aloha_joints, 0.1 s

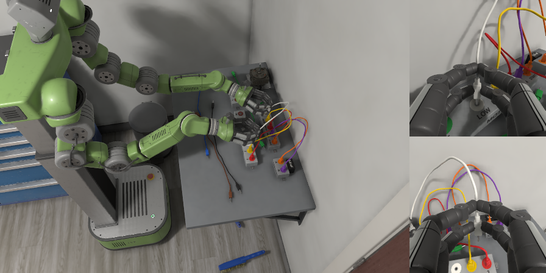R joints -6 -25 66 77 -5 -52 122, 671 -195 195, 95 -13 -27, -14 -99 -1, 0, tips 18 -6 144, 18 4 143, -18 11 146, -18 -11 146. L joints -6 16 30 44 77 -38 30, 776 2 80, 79 -58 -20, -59 -80 0, 0, tips 18 4 147, 18 -6 147, -18 -12 145, -18 10 145. Torso joints 680. Base. Camera 440 -899 1246, 3 56 -82, 99 -14 -6
[-0.100, 0.285, 0.523, 0.775, 1.340, -0.667, 0.521, 0.00, 0.018, 0.004, 0.147, 0.018, -0.006, 0.147, -0.018, -0.012, 0.145, -0.018, 0.010, 0.145, -0.102, -0.445, 1.144, 1.342, -0.090, -0.913, 2.129, 0.00, 0.018, -0.006, 0.144, 0.018, 0.004, 0.143, -0.018, 0.011, 0.146, -0.018, -0.011, 0.146, 0.680, 0.000, 0.000, 0.000]

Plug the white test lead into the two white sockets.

[-0.091, 0.245, 0.546, 0.799, 1.332, -0.682, 0.538, 0.00, 0.018, -0.021, 0.131, 0.018, 0.028, 0.125, -0.018, 0.018, 0.128, -0.018, -0.019, 0.127, -0.102, -0.443, 1.144, 1.340, -0.090, -0.913, 2.129, 0.00, 0.018, 0.011, 0.135, 0.018, -0.019, 0.129, -0.018, -0.021, 0.127, -0.018, 0.022, 0.126, 0.679, 0.000, 0.000, 0.000]
